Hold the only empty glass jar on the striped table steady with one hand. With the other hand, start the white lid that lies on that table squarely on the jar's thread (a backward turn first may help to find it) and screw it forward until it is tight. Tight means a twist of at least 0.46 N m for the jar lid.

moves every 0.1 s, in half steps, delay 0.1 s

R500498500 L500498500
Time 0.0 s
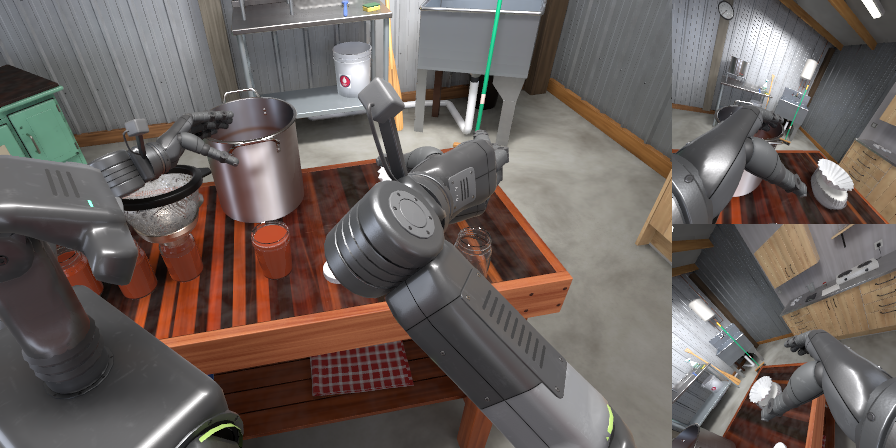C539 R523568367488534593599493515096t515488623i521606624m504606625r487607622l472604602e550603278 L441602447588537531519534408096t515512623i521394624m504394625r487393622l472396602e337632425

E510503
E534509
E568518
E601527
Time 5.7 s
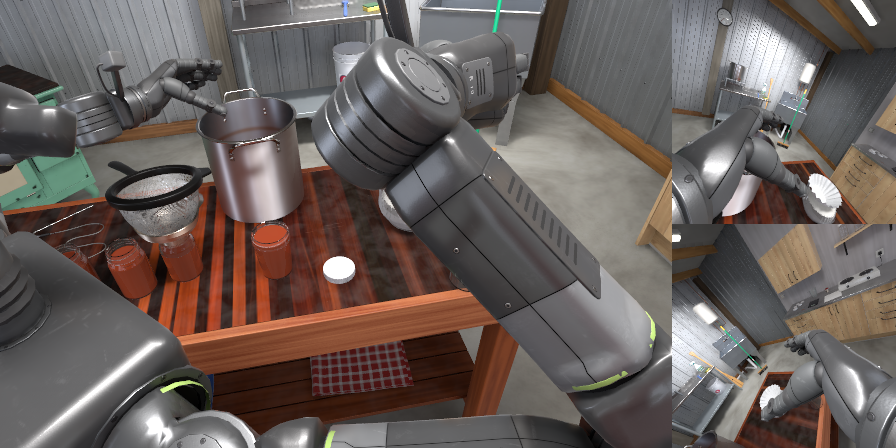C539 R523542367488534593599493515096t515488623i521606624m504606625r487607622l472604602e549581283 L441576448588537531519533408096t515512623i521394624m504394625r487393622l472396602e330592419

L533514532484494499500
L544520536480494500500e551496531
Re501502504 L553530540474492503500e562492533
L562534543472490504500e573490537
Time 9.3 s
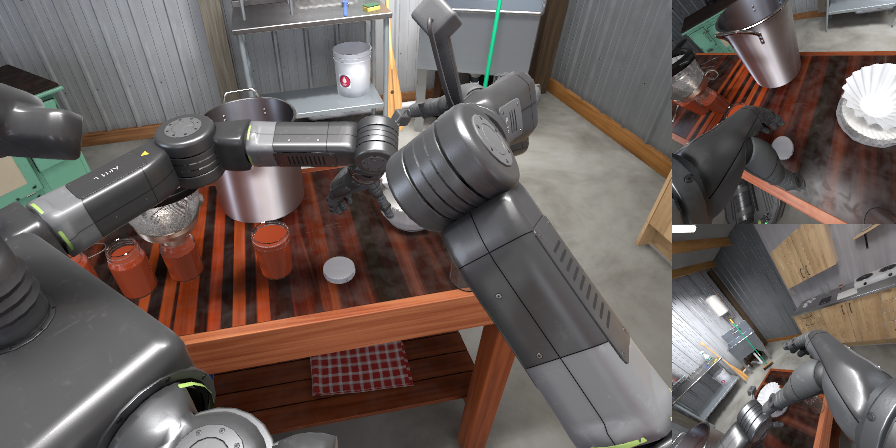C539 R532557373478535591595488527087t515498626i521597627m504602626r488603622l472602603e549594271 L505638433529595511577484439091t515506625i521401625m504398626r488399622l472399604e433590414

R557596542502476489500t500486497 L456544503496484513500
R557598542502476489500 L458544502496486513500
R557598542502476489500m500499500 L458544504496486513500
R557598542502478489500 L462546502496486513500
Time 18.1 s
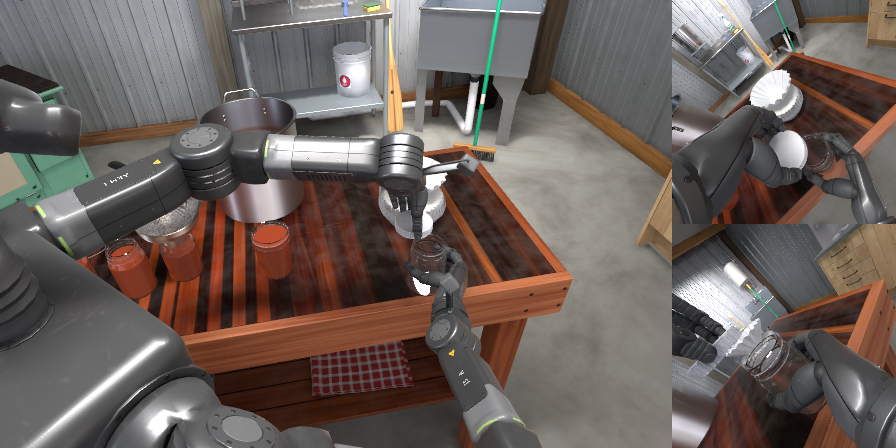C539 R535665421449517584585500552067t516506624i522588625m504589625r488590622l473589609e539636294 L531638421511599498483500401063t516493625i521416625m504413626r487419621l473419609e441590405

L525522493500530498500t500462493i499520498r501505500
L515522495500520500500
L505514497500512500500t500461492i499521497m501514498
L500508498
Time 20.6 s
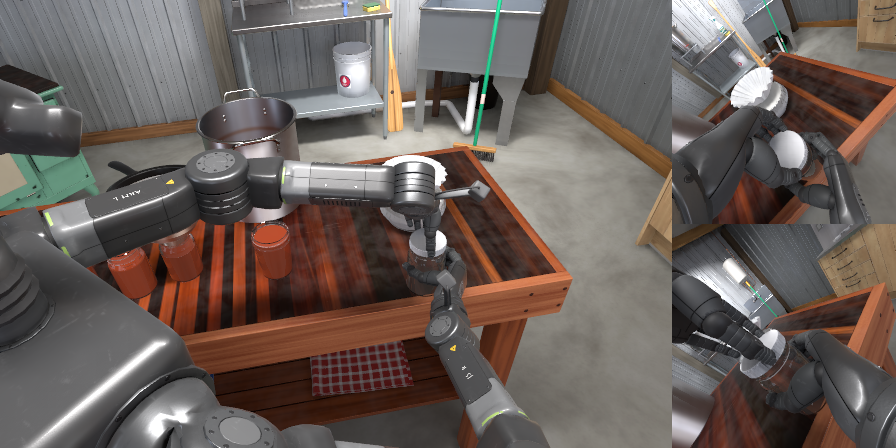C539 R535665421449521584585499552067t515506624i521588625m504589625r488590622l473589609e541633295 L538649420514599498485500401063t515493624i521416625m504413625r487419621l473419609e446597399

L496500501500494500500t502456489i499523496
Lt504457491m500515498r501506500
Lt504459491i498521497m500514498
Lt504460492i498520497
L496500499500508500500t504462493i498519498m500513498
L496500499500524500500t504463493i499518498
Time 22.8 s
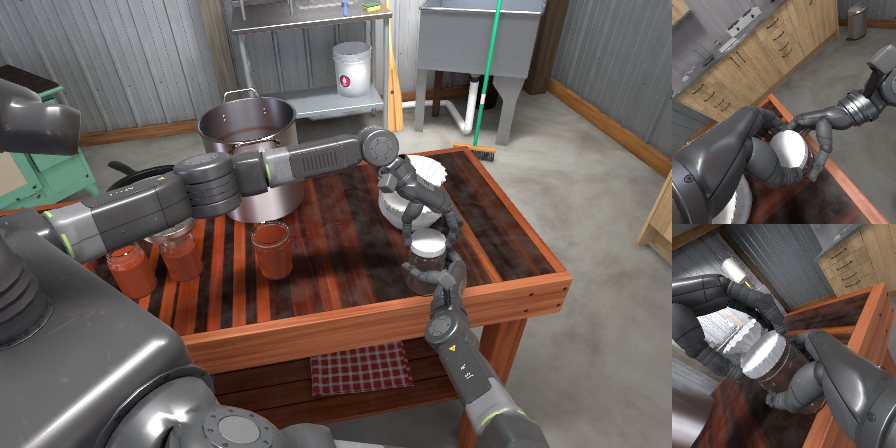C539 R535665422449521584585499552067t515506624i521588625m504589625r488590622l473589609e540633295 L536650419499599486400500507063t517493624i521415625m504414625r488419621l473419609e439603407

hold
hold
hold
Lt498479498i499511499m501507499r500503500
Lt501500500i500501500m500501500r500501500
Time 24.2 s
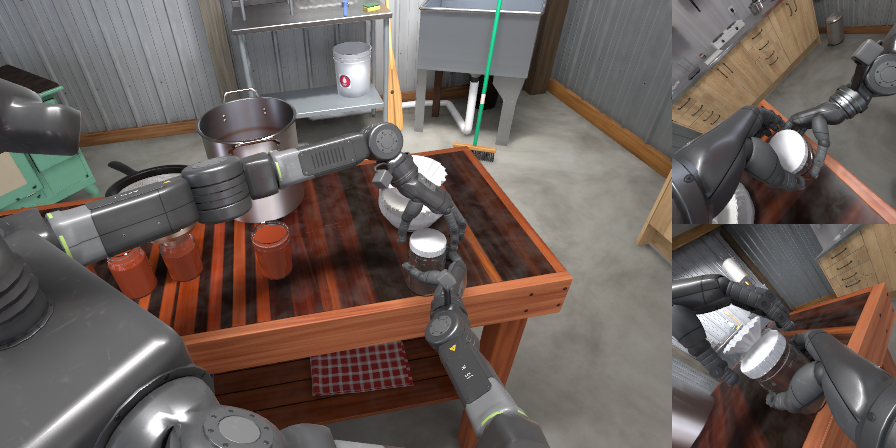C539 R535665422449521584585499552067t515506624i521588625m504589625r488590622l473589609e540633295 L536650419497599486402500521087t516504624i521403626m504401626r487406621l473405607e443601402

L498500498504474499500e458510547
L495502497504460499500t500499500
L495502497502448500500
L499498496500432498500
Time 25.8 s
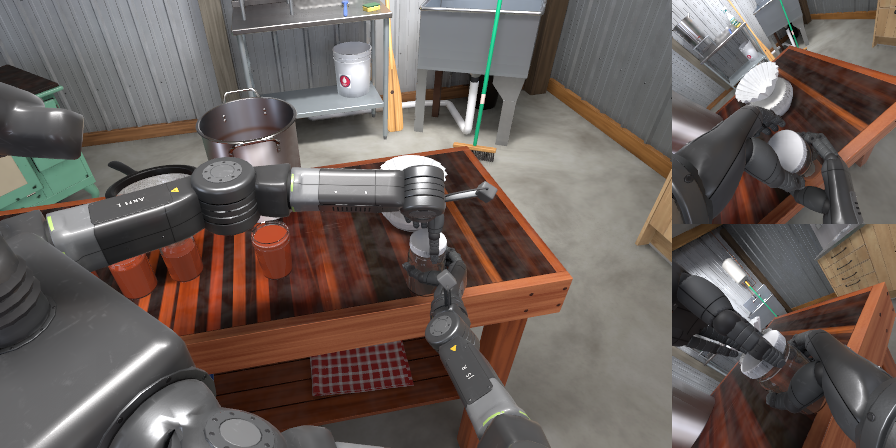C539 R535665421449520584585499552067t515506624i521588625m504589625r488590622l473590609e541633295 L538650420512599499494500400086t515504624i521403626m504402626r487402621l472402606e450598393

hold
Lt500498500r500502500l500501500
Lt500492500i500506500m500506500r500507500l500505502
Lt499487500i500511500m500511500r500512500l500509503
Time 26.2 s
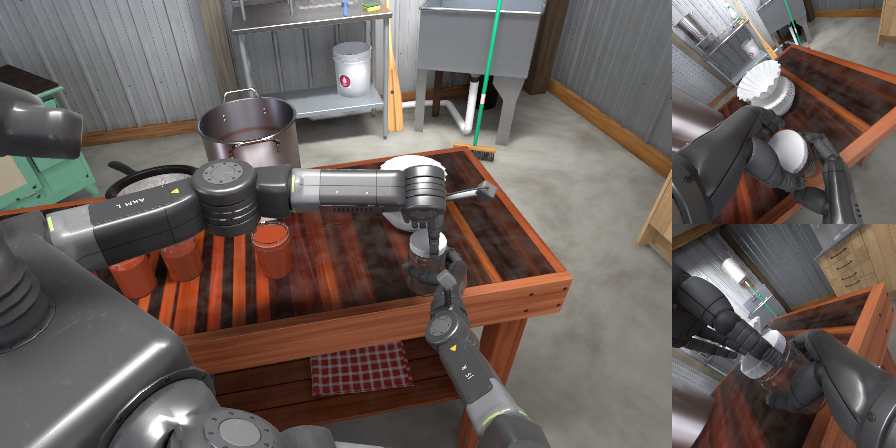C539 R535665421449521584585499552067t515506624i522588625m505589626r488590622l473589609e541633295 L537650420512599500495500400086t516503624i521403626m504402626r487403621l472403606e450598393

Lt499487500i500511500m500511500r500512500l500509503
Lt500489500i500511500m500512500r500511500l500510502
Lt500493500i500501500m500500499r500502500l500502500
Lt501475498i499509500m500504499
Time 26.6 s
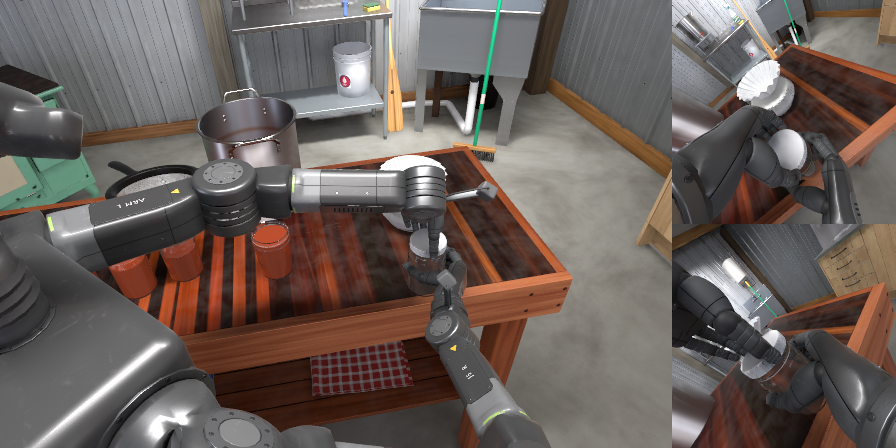C539 R535665421449521584585499552067t515506624i522588625m505589626r488590622l473589609e541633295 L538650420512599500494500400066t515494624i521414626m504412626r487416621l472413609e450598392

Lt503457491i499518498m501509498
Lt504452488i499523498m501513499
L496498503500512500500t504452486i499526496m501516497r500501500l500501500
L496498503500530500500i499527496m500517497r501507500l500504500
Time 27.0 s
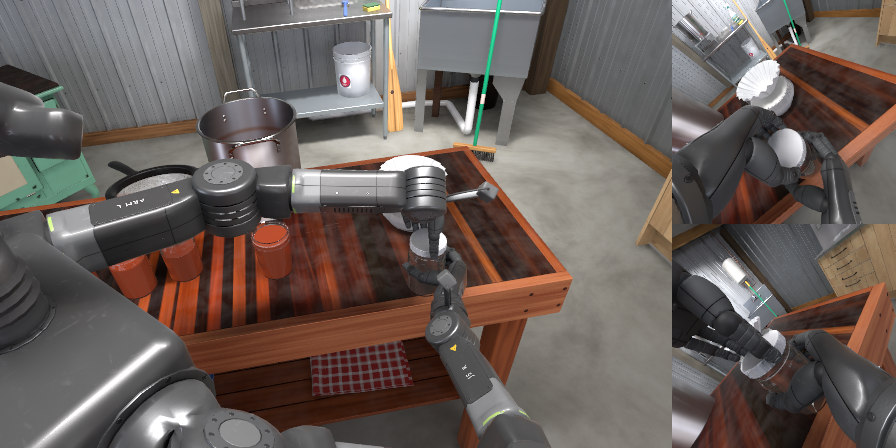C539 R535665421449521584585499552067t515506624i522588625m505589626r488590622l473589609e541633295 L538650420512599499494500400063t515491624i521414626m504411625r487415621l472413609e450598392

L496498503500548500500
L494498501500560500500r501507500
L496498499500568500500t501455487i499525496m501516498e449500561
L496498499500570498500t500458489i499524497m501515498
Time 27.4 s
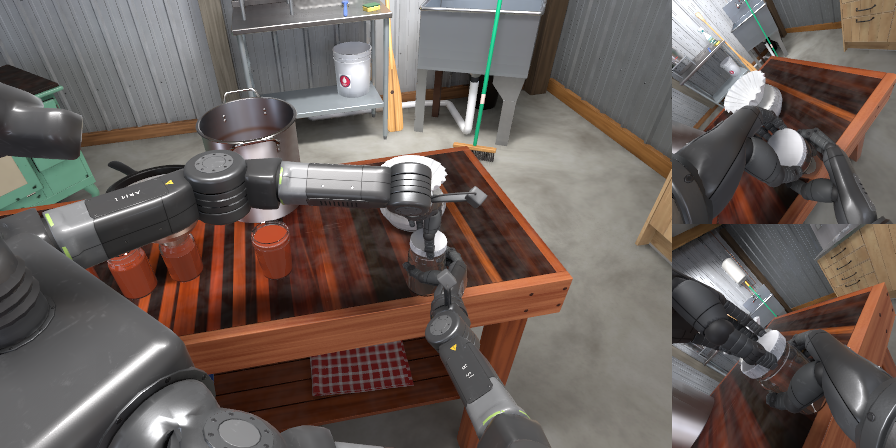C539 R535665422449521584585499552067t515506624i521588625m505589626r488590622l473589609e541633295 L537650419511599496467500405062t518490625i521414626m503412625r487417622l472417609e444599402

L496498499500570498500t499460490i499522497m502514498
L496498499500570498500t498463492i499521498m502513499r500505499
L496498499500570500500t497464492i500520498
L496498499500570500500t497465492i500519498m501512499
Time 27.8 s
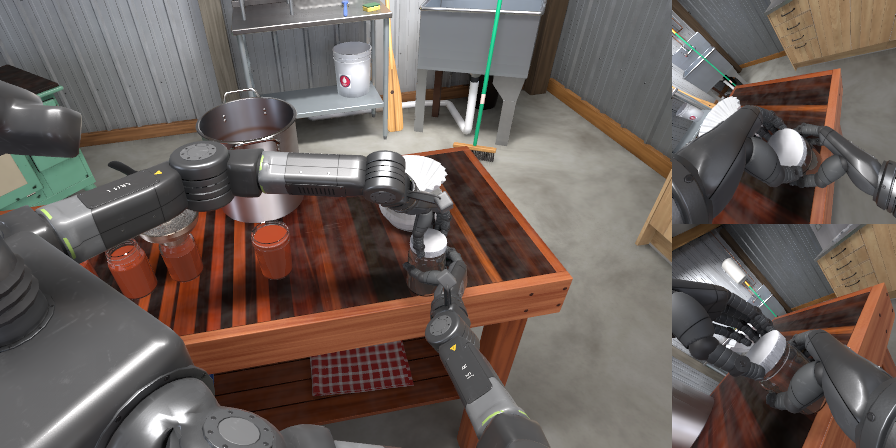C539 R535665422449521584585499552067t515506624i522588625m505589626r488590622l473589609e541633295 L537651419508599491428500431062t518491625i521414625m504412625r487418622l472417609e435600412

Rt501549487m500486498 L496498499500570500500r501504500
L494498499500568498500t498464492e498508502
L494498499500568498500t499461491i499520498m501513498
L494498499500568500500t500459490i499521497m501514498e524494479
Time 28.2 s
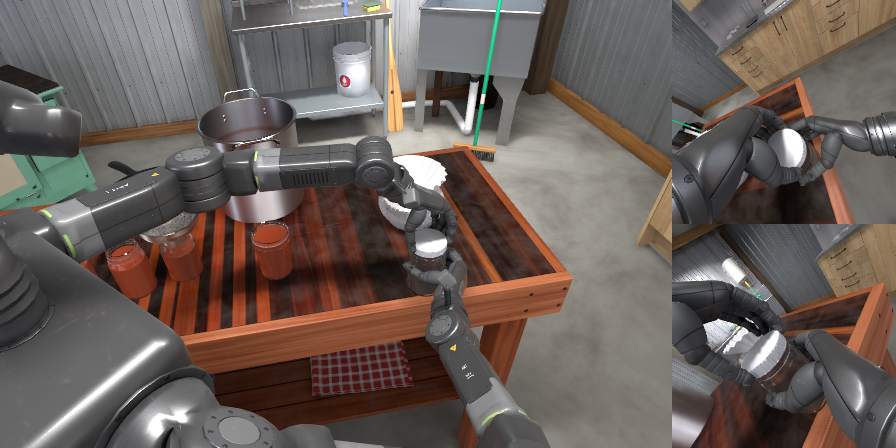C539 R535665422449521584586499552067t516506624i522588625m505589626r488590622l473589609e541633295 L537651419504599489406500465063t516491624i522414625m504412625r487417622l472417609e433603414

L496498499500564500500
L496496501500556500500
L496496499500540500500t500460491i499521498
Lt500461491i499520498
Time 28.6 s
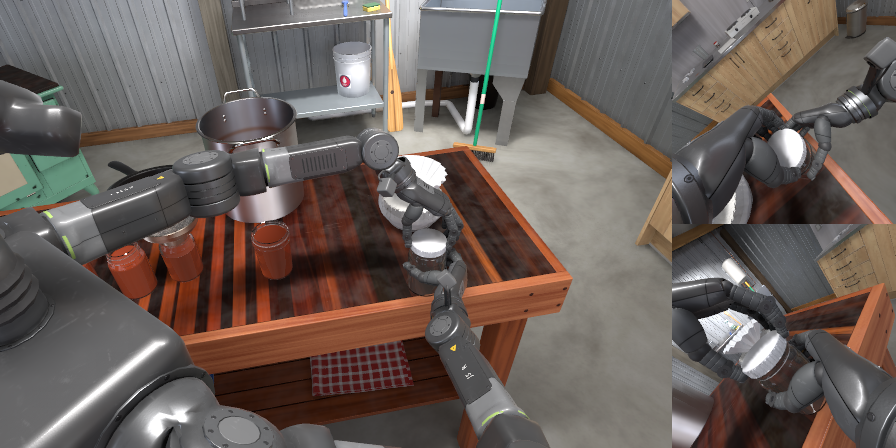C539 R535665422450521584586499552067t516507624i522588625m505589625r488590622l473589609e541633295 L536651419498599488401500513063t515491624i522415625m504412625r488417622l472417609e439603408

hold
hold
hold
hold
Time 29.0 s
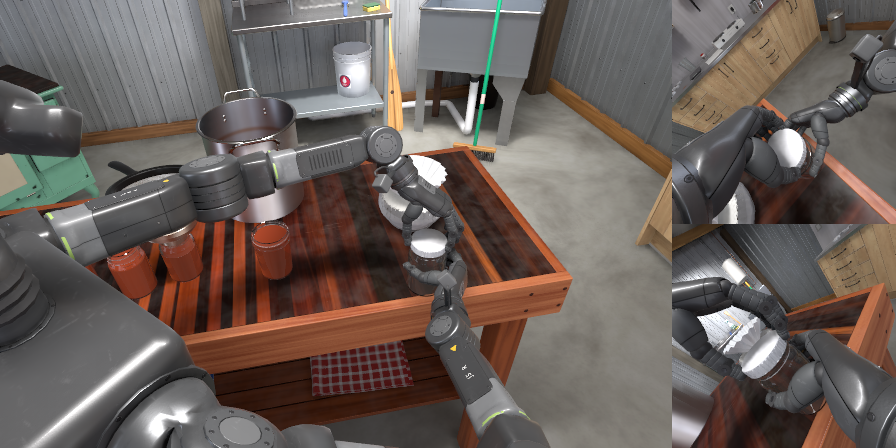C539 R535665421449521584585499552067t516507624i522588625m505589625r488590622l473589609e541633295 L536651419497599488402499521063t515491624i522414625m504412625r488417622l472417609e441602405

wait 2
L496494499t500474496i499513499m500509499r500503500
Rt499549487 Lt500494500i500503500m500502500r500501500
Lt500501500i500499500m500499500r500499500l500499500
Lt500501500i500499500m500498500r500498500l500498500
Lt500501500i500498500m500498500r500497500l500497500
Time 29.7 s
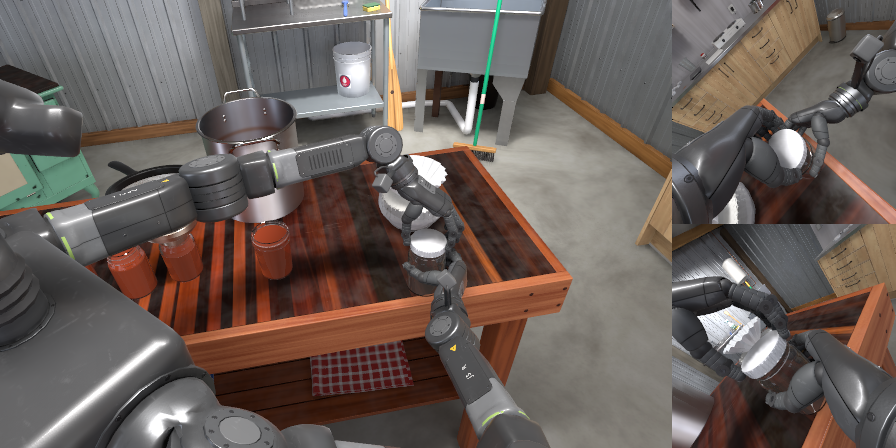C539 R535665421449521584585499552067t516506624i522588625m505589625r488590622l473589609e541633295 L536651419497599488402499521067t516494624i522413625m504411625r487416622l472417609e441602405

Lt500501500i500498500m500497500r500497500l500497500
Lt499507499i500493500m500494500r500493500l501494500
Lt499513499i499489500m500489500r500489500l501491498
Lr500490500l500492497
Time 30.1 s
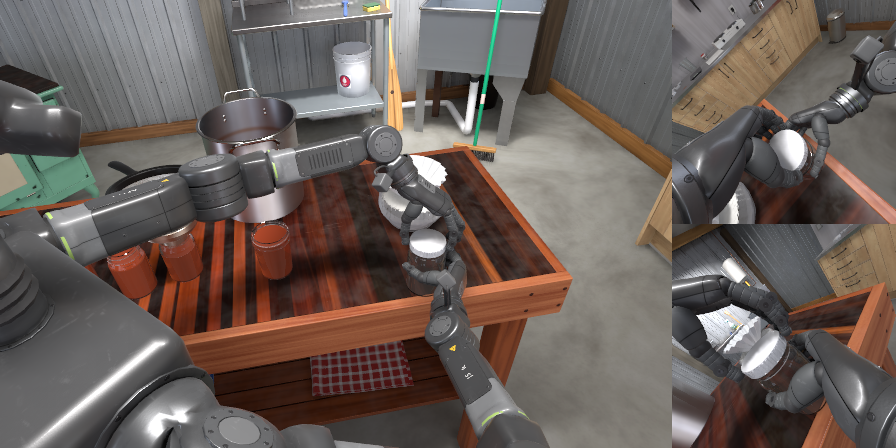C539 R535665421449521584585499552067t516506624i522588625m505589625r488590622l473589609e541633295 L536650419497599488402499521072t516496624i522410625m504407625r487412622l472412609e441602405

Lt500505500i499497500m500496500l500493497
L496498499500492500500t500499501m500501500l499495498
L498498498500472500500m500503500e468502533
L498500498500450498500m500503500
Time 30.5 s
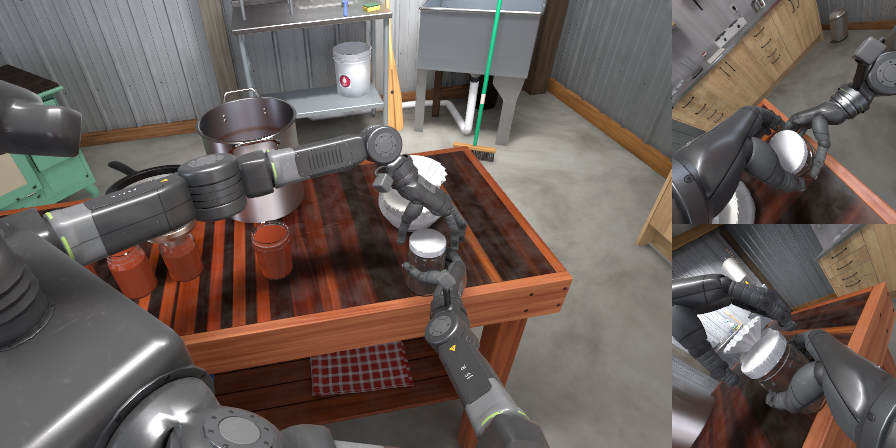C539 R535665421449521584585499552067t516506624i522588625m505589625r488590622l473589609e541633295 L536650419497599488402499517089t515506624i521402626m504400625r487403622l472403606e441602405

L498500498500434498500t500499500
L498500498500426498500t500499500
L500498498498420500500e490482510
Rl501500500 L502496500498414500500e507494493
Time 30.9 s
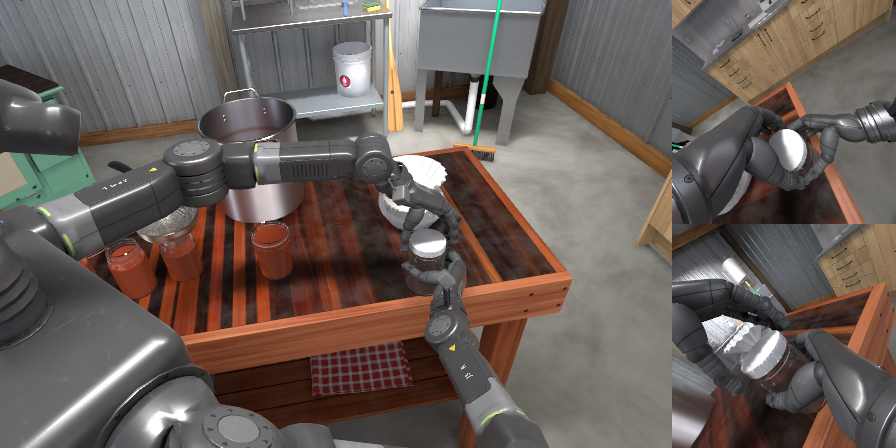C539 R534665422449521584585499552067t516506624i522588625m505589625r488590622l473589609e540633295 L536651419503599489404500473086t515504625i521403626m504402625r487402622l472402606e433600414

L502498500500408500500
L502496500500408500500
L500500502500406500500
L498496502500406500500
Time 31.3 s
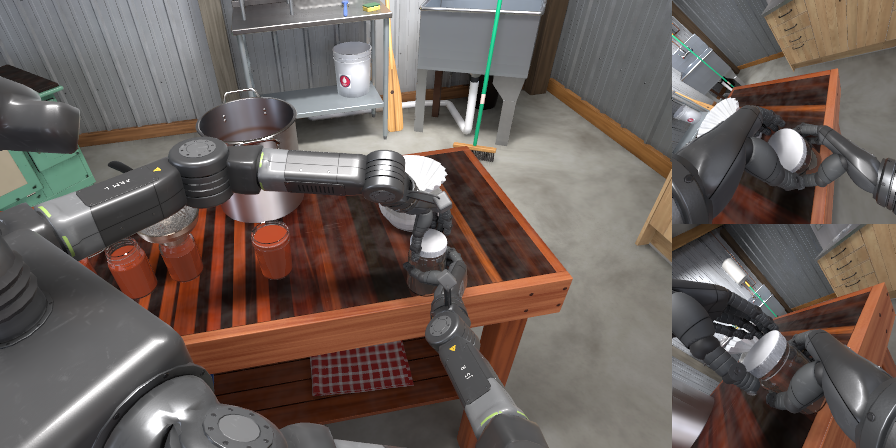C539 R535665422449521584585499552067t515507624i522588625m505589625r488590622l473590609e540633295 L537651419508599492431500428086t515504625i521403626m504402625r487402622l472402606e436598411

L498496502500412500500
L498496502500422500500
L496498501500446500500
L494498499500474500500
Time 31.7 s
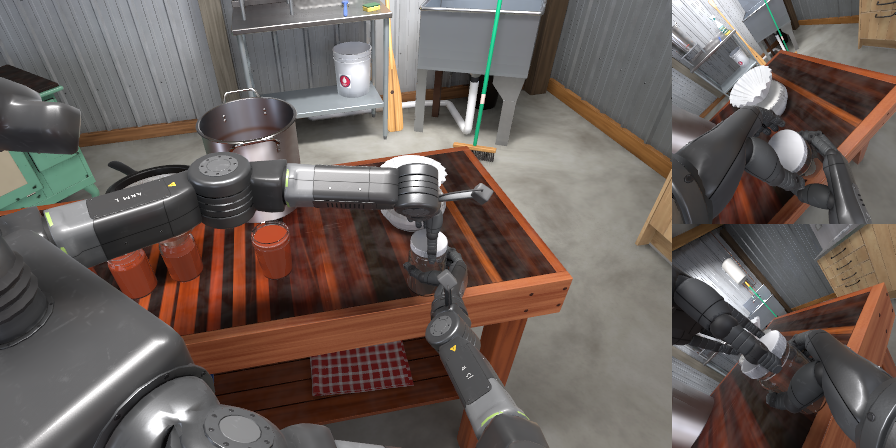C539 R535665421449520584585499552067t515507624i522588625m505589625r488590622l473590609e540633295 L538650420512599498488500401086t515504625i521403626m504402625r487402622l472402606e448598397

hold
hold
L496498499500500500500
Lt500498500i500503500m500503500r500502500l500503501
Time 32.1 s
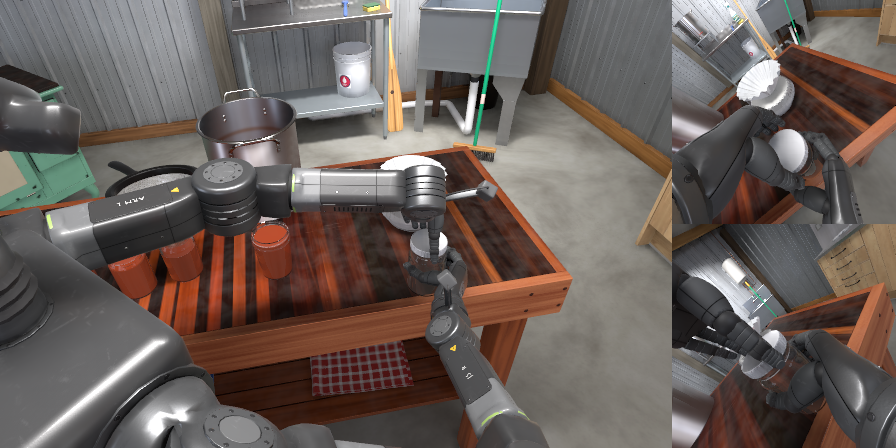C539 R535665422449521584585499552067t515507624i522588625m505589625r488590622l473590609e540633295 L537650420512599499495500400086t515504625i521403626m504402625r487402622l472402606e450598392

Lt500492500i500508500m500509500r500508500l500507503
Lt500489500i500511500m500512500r500511500l500509503
Lt500490500i500511500m500512500r500511500l500509502
Rt500548488r501493500l499499500 Lt500490500i500511500m500510500r500511500l500507501
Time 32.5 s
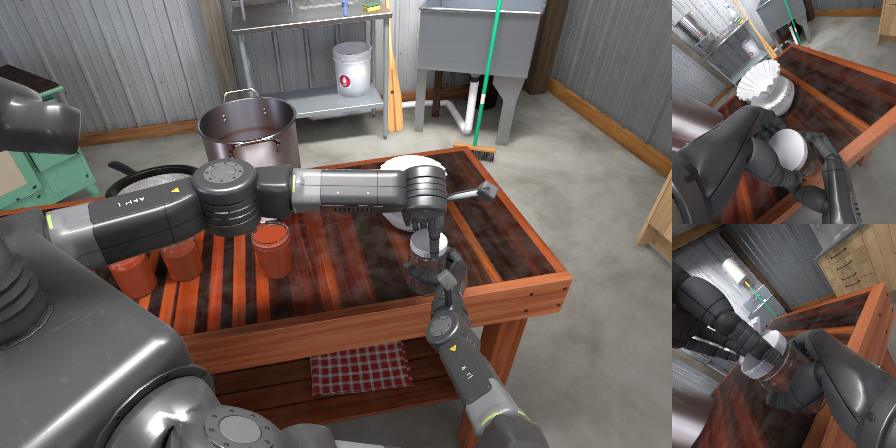C539 R535665422449521584585499552067t515507624i522588625m505589625r488590622l473590609e540633295 L538650420512599499495500400072t515497625i521410626m504410625r487409622l472408608e450598392

Li500503500m500502499r500504500l500503500
Lt501474498i500511500m500506499
Lt503457491i499520498m501511498
L498496498500504500500t503454489i499523497m501514498
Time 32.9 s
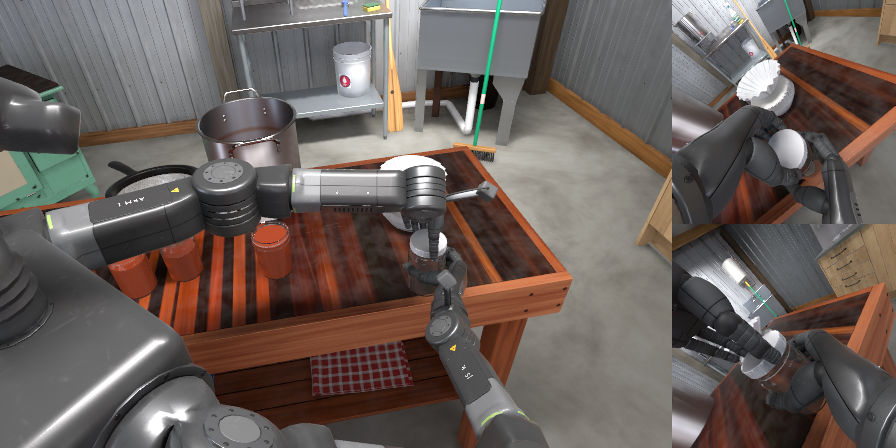C539 R535665421449521584585499552067t515506624i522588625m505589625r488590622l473589609e540633295 L538651420512599499495500400065t515493625i521414626m504413625r487417622l472415609e450598392

L498496498500520500500t503454487i499526496m501517497r501507499l500501500e485490525
L496496501500540500500i499527496m501518497l500503500
L494498501500556500500
L496496499500566498500r500507499
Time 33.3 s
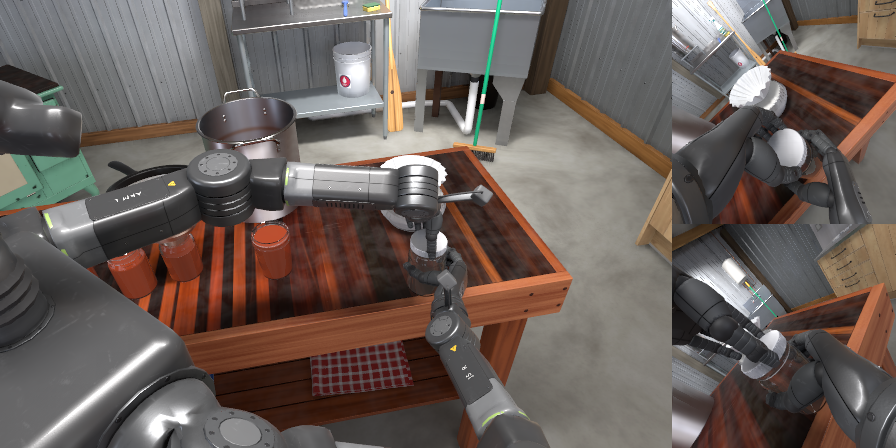C539 R535665421449521584585499552067t516506624i522588625m505589625r489590622l473589609e540633295 L538651420511599497477500403062t516490625i521414626m503412625r487418622l472417609e447597397

L495496497500570498500
L495496497500572500500t501457488i499525496m501516497
L497496496500572500500t500460490i499524497m501516498e463506538
L497496495500570498500t500462491i499522497m501515498
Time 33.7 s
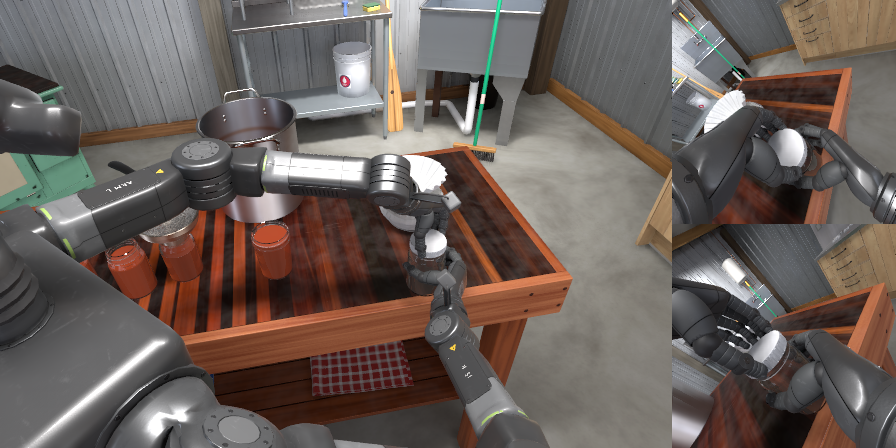C539 R535665422449521584585499552067t516506624i522588625m505589625r489590622l473589609e541633295 L537651419509599493436500424062t517491625i521414625m503413625r487419621l472418609e438598409

L495496497500572498500t499464492i500521497m502514498r501505500
L493496497500570500500t499465493i500520498
L496496499500572500500t498466493i500519498m502513498
L495496497500570500500t498467494
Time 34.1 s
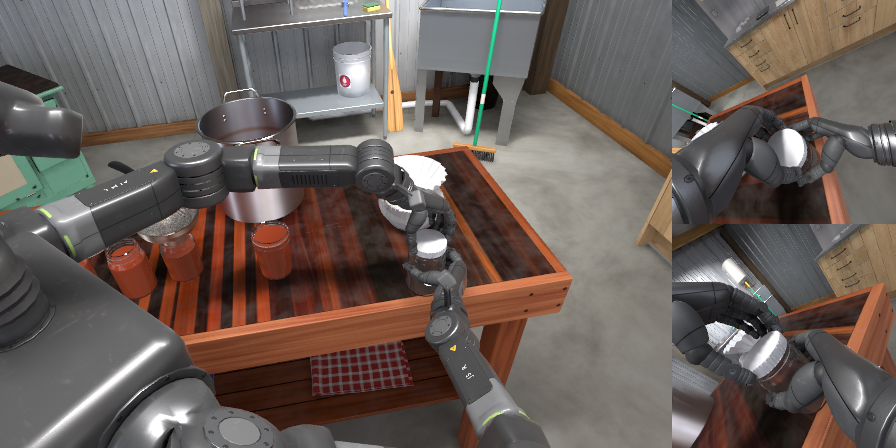C539 R535665421450521584586499552067t516506624i522588625m505589625r489590622l473589609e541633295 L537651419504599489408500462062t517491625i521415625m503413625r487419622l472418609e433601414

L493498495500572500500e522508479
L493496497500572500500t495466493i499520498r501505499
L493496497500562500500t493463492i499522497m502514498
L493496495500552500500t490462491i500524497r501502500
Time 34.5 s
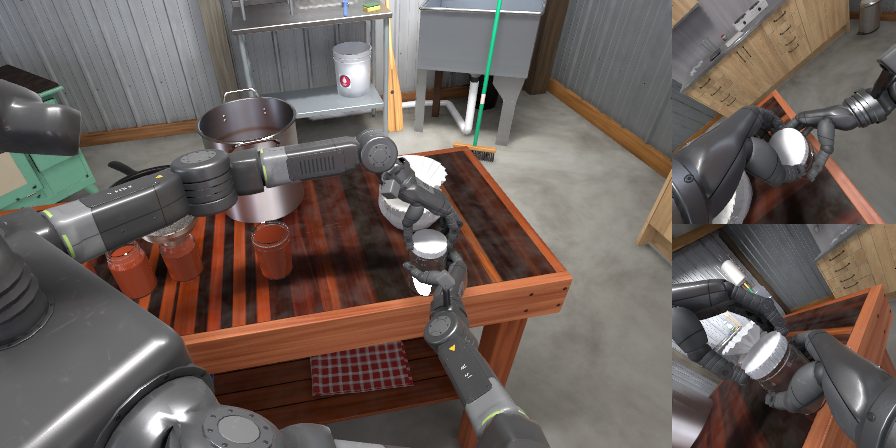C539 R535665421451521585586498551067t516506624i522587625m505589625r489590621l473588609e541632295 L536651419500599488400500501062t522490625i520414625m503413625r487421622l472418609e436603411

L491496494500536500500t488460490i501525497m503515498r501501500
L491496494500522500500t487460490i501526497
Lt486460490
Rt497549487i499476498m499487499r500493500l500501500 Lt485460490r502502500
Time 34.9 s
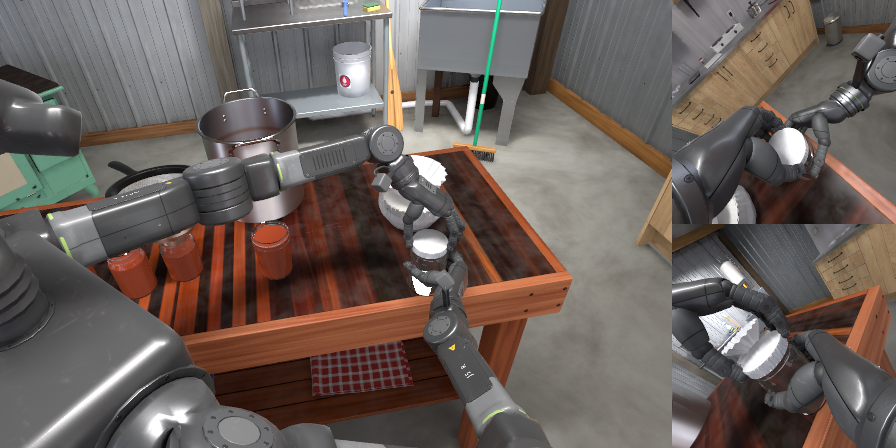C539 R535665421452521585587498550067t517506624i522587625m505588625r489590621l473588609e541632296 L536651419498599488403501524061t523490625i520413625m502414625r487421621l472418609e444601402

Lt484461489
Rt497536494i499483500m499491500r500495500 Lt488471495i501518499m502511499r501502500
Rt499510500i500495500m501498500r500498500l500499500 Lt498492500i500505500m501504500r500501500
Rt500498500i501500500m501501500r500501500 Lt502500500i499499500m499500500r499500500l500499500
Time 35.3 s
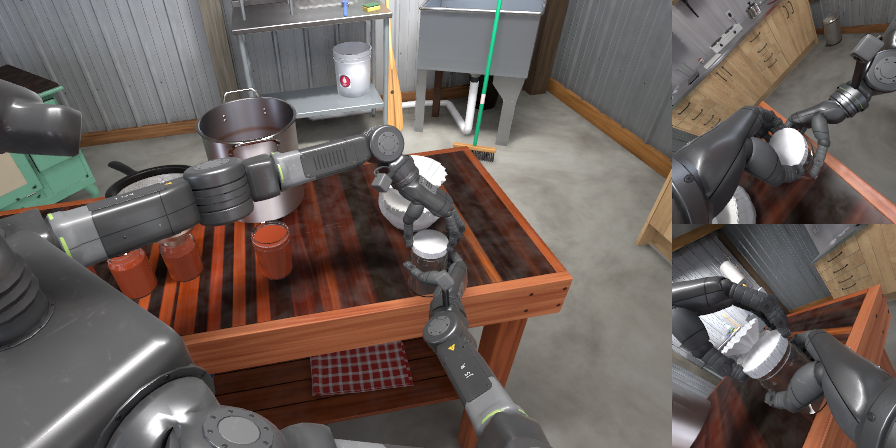C539 R535666422452521585587498550066t517507624i522587625m504588625r489590621l473590609e541632296 L536651419498599488403501524062t521490625i520413625m502413625r487420622l472418609e444601401

Rt500498500i500501500m501502500r500501500l499500500 Lt502501500i499499500m500499500r500499500l500498500
Rt499499500i500502500m500503500r500503500l499502499 Lt500501500i500498500m500498500r500498500l500497500
Rt499499500i500503500m500503500r500503500l499503499 Lt499501500i500498500m500497500r500497500l500497500
Rt499495500i500506500m500506500r500506500l499507497 Lt498506499i501494500m501494500r500492500l500492499
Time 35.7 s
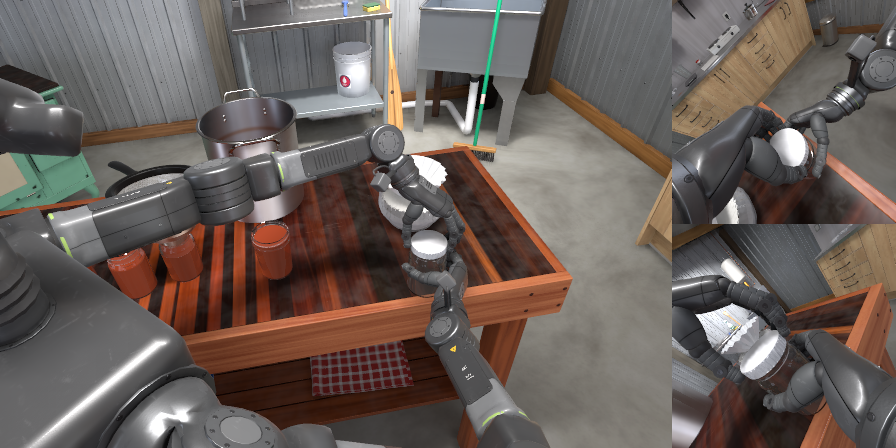C539 R535666421450521584586499551072t518503624i522589625m505591625r489592621l474589609e541633295 L536651419497599488404500526067t524493625i520411625m502411625r487419622l472415609e444601401

Rt498490499i499511500m499511500r500511500l498513494 L493496497t494514499i501489500m501489500r501485500l500488497
Rt498488499i499513499m499514500r499509500l499512495 Lt491518498i501487499m502487500r501483500l500487495
Rt498489499i499511499r499507500l499508497 Lt494510500i501493500m501492500
Rr499505500l499507496 Lt497502500i500499500m501498500
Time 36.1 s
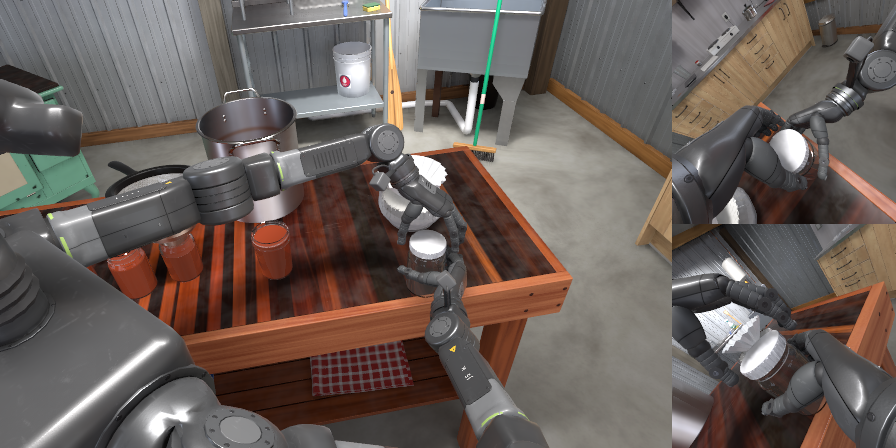C539 R535666421449521584585499552096t516492623i521602625m504603626r488602621l473599605e540633295 L536651419497599488404500527095t517508624i521398625m503399625r487402622l472403606e444601401

Li500503501m501502500
hold
Rl500501500 Li500501500m500501500
Rl500501500
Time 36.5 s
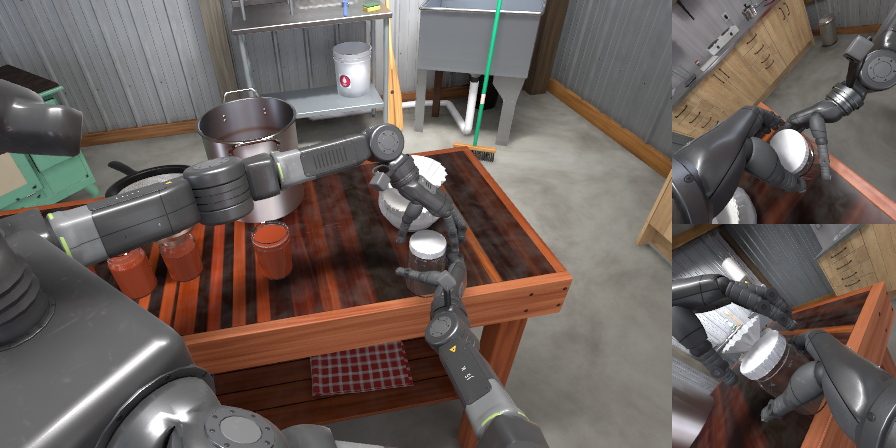C539 R535666421449521584585499552096t515487623i521606624m504606625r487607621l472604602e540633295 L536651419497599488404500527093t516507624i521400626m504399625r487399622l473403606e444601401

Rl500500501
hold
hold
Rl500501500
Rl500500501
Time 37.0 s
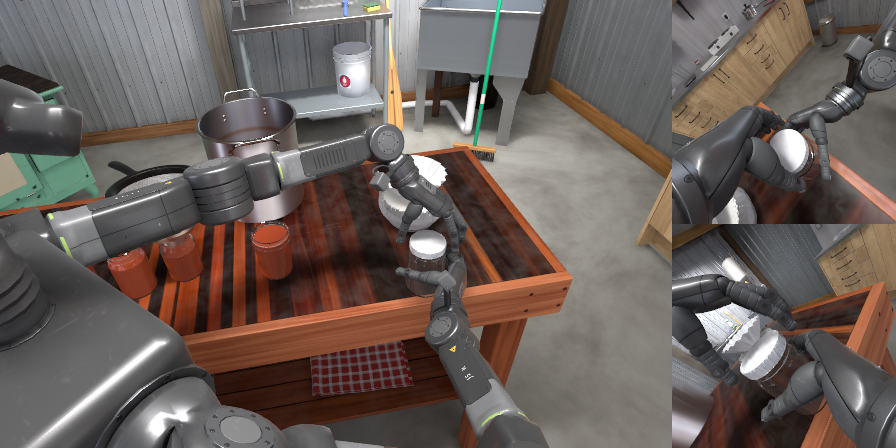C539 R535666421449521584585499552096t515487623i521606624m504606625r487607621l472604602e540633295 L536651419497599488404500527092t516507624i521400626m504400625r487399622l473403606e444601401

Rl500501500
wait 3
Rl500501500
hold
hold
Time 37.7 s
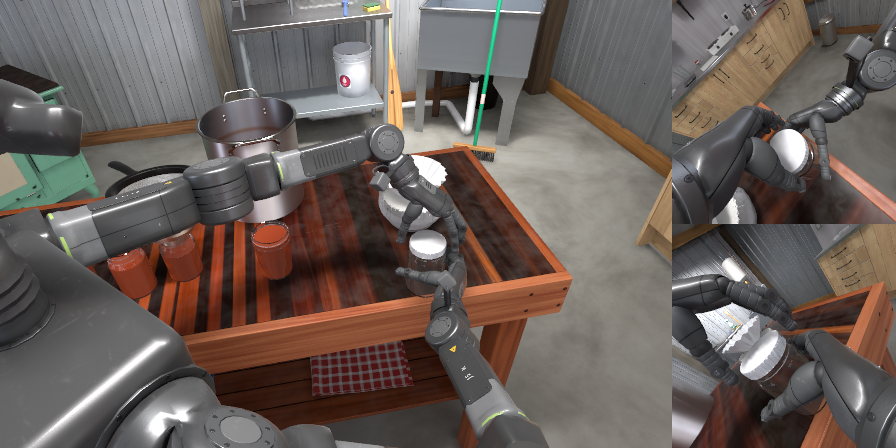C539 R535666421449521584585499552096t515487623i521606624m504606625r487607621l472604603e540633295 L536651419497599488404500527092t516507624i521400626m504400625r487399622l473403606e444601401

hold
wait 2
R499496494 L494492499
R510490478 L493472497
R524484455 L491446498
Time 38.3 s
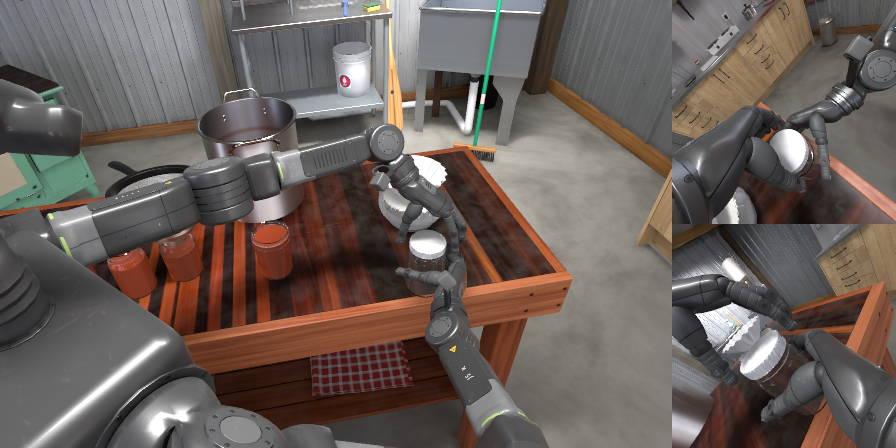C539 R535666421449521584585499552096t515487623i521606624m504606625r487607621l472604602e540633295 L536650419497599488404500527092t516507624i521400626m504400625r487399622l473403606e444601402

R538476433 L487420494500496500500e478460533
R544474422 L482408491500492500500e463448542
R545472420e502498449 L475406489500488500500e458450545
R539474429e498484431 L475414489500488500500
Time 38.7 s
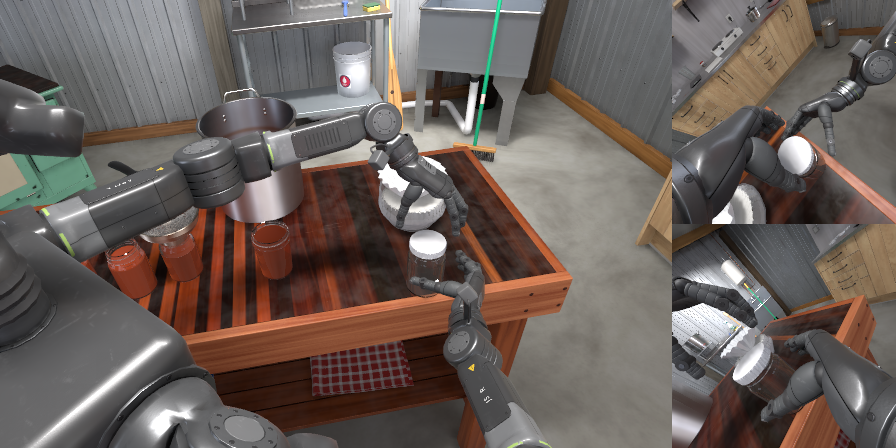C539 R542662410449521584586499552096t515487623i521606624m504606625r487607621l472604602e542631283 L534637418497599489403500524092t516507624i521400626m504400625r487399622l473403606e439594408

R530478445e500482451 L480434494500490500500
R515486464e504480471 L487460496498494500500
R505492483e506484489 L491482498
R499494494e504490497 L496490499
